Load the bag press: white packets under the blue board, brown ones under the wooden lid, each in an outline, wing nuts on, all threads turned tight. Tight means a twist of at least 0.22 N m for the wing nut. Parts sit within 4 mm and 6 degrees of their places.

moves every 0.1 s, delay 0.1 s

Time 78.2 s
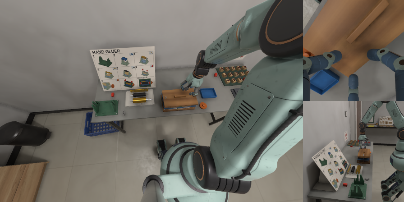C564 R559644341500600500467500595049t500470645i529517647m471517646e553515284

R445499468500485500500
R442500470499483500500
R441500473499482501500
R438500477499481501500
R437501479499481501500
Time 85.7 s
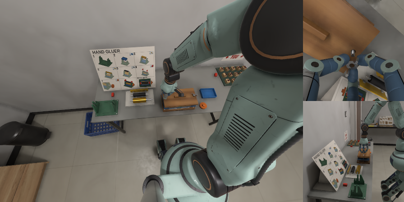C564 R523643332500600501402500480014t500484647i512506646m486507646e541513279

R500500500499500500500
hold
hold
R501506499
R501513498
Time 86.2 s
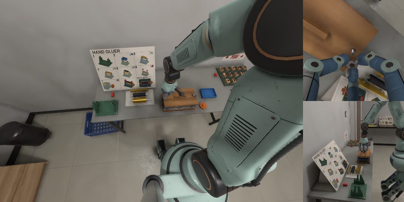C564 R523642332500600500402500480014t500484646i512506645m486507645e542513279

R501513499
R500509499
R500507499
R500507500
hold
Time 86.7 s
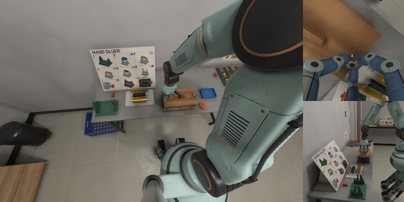C564 R523648331500600500402500480014t500484646i512506645m487507645e540515282

hold
R500500501i497497499m505492497
R500498501
R500498501
R500499501
